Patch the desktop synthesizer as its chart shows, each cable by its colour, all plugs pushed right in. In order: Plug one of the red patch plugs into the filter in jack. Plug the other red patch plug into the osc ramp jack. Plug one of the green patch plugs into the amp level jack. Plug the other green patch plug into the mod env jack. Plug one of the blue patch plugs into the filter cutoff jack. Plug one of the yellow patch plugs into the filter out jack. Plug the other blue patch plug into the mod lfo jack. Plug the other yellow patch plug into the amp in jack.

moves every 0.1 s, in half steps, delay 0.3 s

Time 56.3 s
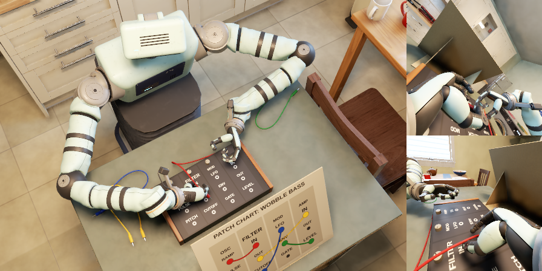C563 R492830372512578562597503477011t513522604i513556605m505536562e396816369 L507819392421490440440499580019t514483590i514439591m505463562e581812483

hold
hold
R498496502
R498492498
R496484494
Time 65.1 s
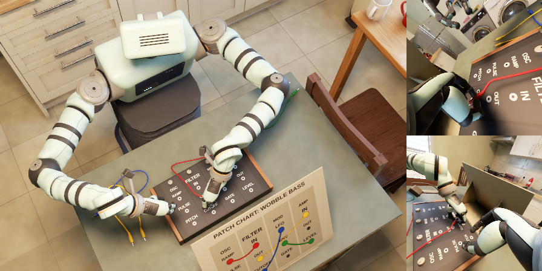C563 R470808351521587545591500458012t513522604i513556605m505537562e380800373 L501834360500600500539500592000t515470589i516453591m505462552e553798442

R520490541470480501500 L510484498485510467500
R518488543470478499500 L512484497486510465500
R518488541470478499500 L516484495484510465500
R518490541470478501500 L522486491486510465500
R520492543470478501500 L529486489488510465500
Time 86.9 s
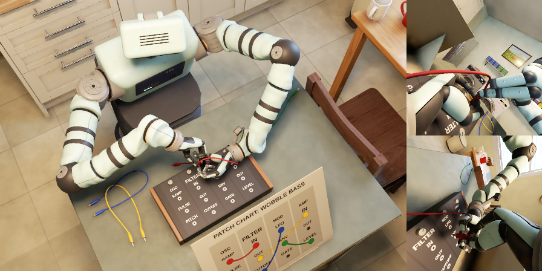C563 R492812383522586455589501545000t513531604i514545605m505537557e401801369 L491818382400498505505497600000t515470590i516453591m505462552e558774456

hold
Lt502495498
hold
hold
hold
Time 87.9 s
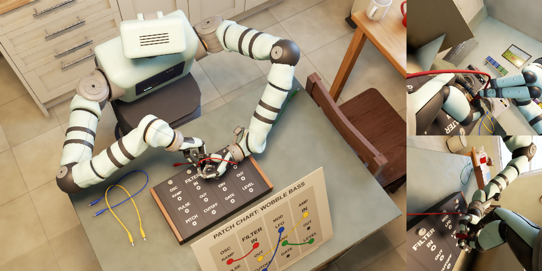C563 R492812383522586455589501545000t513530604i514545605m505537554e401801369 L491818382400498505505497600000t516470590i516453591m505462552e558774456

hold
hold
hold
hold
hold
hold
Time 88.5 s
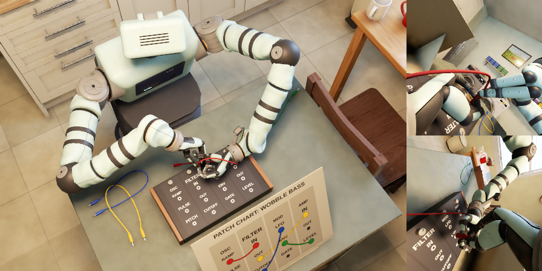C563 R492812383522586455589501545000t513530604i514545605m505537554e401801369 L491818382400498505505497600000t516470590i516453591m505462552e558774456

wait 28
Lt500497498i500503498
Lt500499500i500501500
Lt500501500i500499500
Lt500502500i500498500
Lt500502500
Lt500503500i500498500
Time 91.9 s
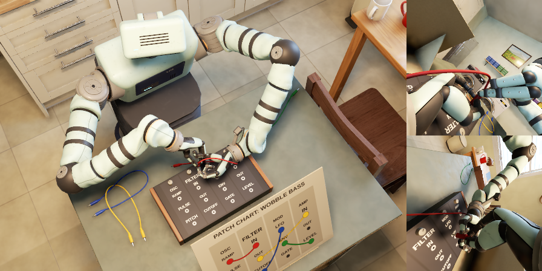C563 R492812383522586455589501545000t513530604i514545605m505537554e401801369 L491818382400498505505497600001t515470590i515452591m505462552e558774456

Lt499507500i499493500m500501503
Lt499507501i499492500m500501506
Li499493500m500501507
Lt499502500m500500506
Lm500500504
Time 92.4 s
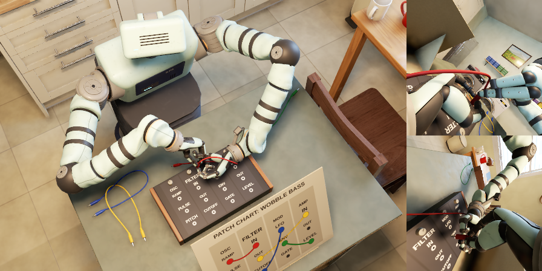C563 R492812383522586455589501545000t512530604i514545605m505537554e400801369 L491818382400498505505497600006t515475591i515448592m505463553e558774456

hold
Lm500500502
hold
hold
hold
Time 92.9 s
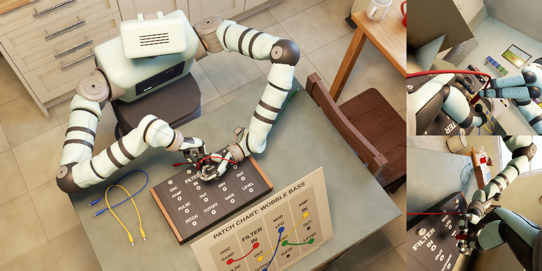C563 R492812383522586455589501545000t512530604i514545605m505537554e400801369 L491818382400498505505497600014t514479591i514441592m505464561e558774456

hold
hold
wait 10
L506498502
L514498501
L522498503e516518507
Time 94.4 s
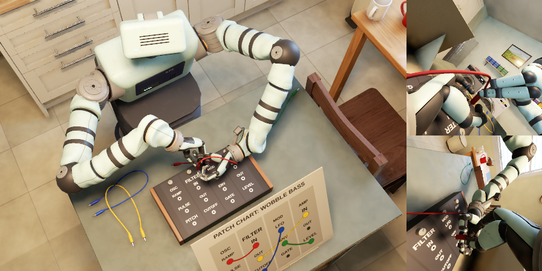C563 R492812383522586455589501545000t512530604i514545605m505537554e400801369 L491818382400498505505497600014t514479591i514441592m505463563e558774456

L528496505e525524515
L523496519
L514496535
L508494546
L506494550
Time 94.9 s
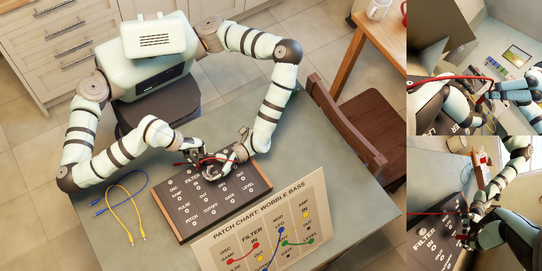C563 R492812383522586455589501545000t512530604i514545605m505537554e401801369 L495818383400498505505497600014t514479591i514441592m505463563e562776458

L506496550e526510537
L506496550
L506496542
L503496530e515506525
L499496516
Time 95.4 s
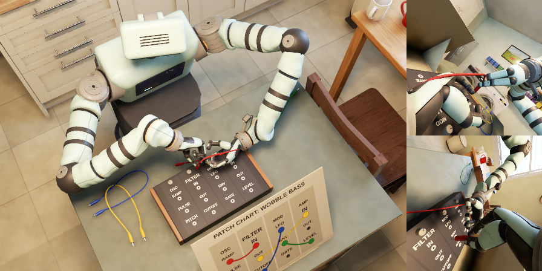C563 R492811383522586455589501545000t512531604i514545605m505537554e401801369 L498817394400498504505497600014t514479591i514441592m505463563e568776468

hold
L498498502
hold
hold
hold
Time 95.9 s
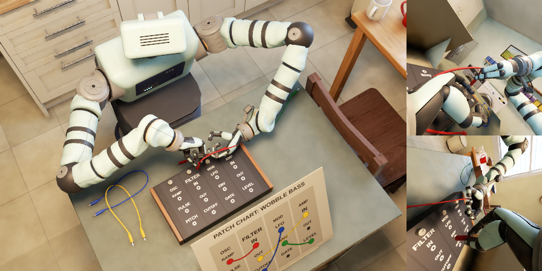C563 R492812383522586455589501545000t512530604i514545605m505537554e401801369 L499817401400498505505497600014t514479591i514441592m505463563e571777474

hold
hold
hold
hold
hold
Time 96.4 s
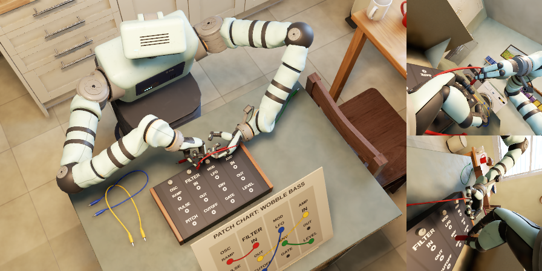C563 R492812383522586455589501545000t512530604i514545605m505537554e401801369 L499817401400498505505497600014t514479591i514441592m505463563e571777474

hold
hold
hold
hold
hold
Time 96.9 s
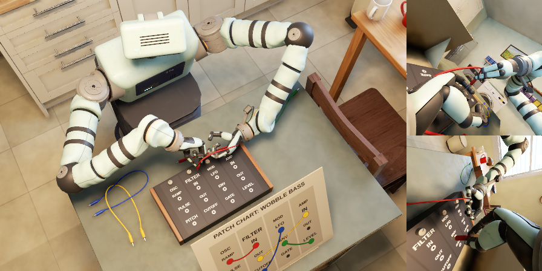C563 R492812383522586455589501545000t512530604i514545605m505537554e401801369 L499817401400498505505497600014t514479591i514441592m505463563e571777474

hold
hold
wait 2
L498496504500502500500
L500498508500508500500
L503498514500516500500
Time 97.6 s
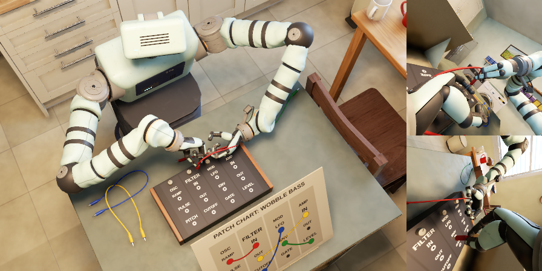C563 R492812383522586455589501545000t512530604i514545605m505537554e401801369 L499817401400498505505497600014t514479591i514441592m505463563e571777474

L503496520500524500500
L503496526500532500500
L503496528500536500500e499512484
R498498500 L505496528500534498500
R498504490502500494500 L507488526498530494500
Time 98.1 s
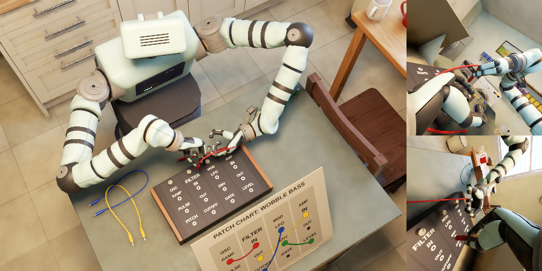C563 R492812383522586455589501545000t512530604i514545605m505537554e401801369 L500817404401498516516497599014t514479591i514441592m505463563e571776473

R495514480507500488500 L507478524497526488500
R491526468511500482500 L509462522491520480500e493474514
R492536460511500480500 L509450520487514475500e497470528
R493538470509500486500 L509454516489510477500e495472524
R497534484504500492500 L507464512491506482500
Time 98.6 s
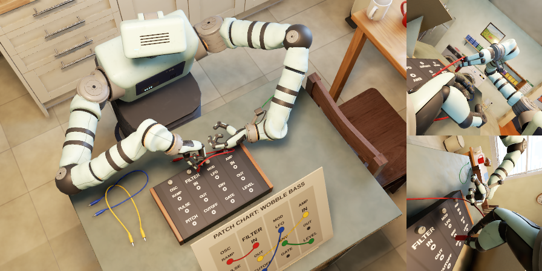C563 R492813381525586457589496545000t512530604i514545605m505537554e398805369 L502815412411503545545497589014t514479591i514441592m505463563e569775472

R500524494 L504480508494504490500
R500516498
hold
hold
hold
